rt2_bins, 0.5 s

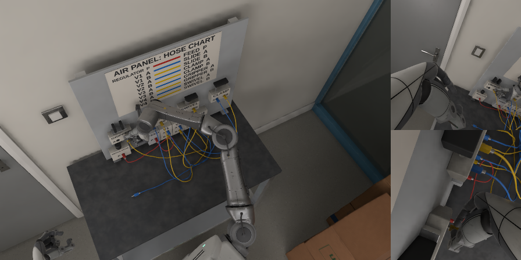R 753 -142 216, 45 70 -55, -19 -53 -83, 0, tips 18 41 122, 19 63 123, 7 49 67, -11 47 60. L 462 279 449, 15 -80 -59, -97 -24 8, 13, tips 16 -30 122, 18 -72 123, 7 -47 80, -11 -43 71. Base. Camera 10 137 1598, 36 -35 -87, -66 -75 2

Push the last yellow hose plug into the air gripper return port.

0 136 126 129 128 128 128 254 128 128 128 128 128 128 128 128 128 128 128 128 128 128 128 128 128 128 223 128 128 128 128 128 128 128 128 128 128 128 128 128 128 128
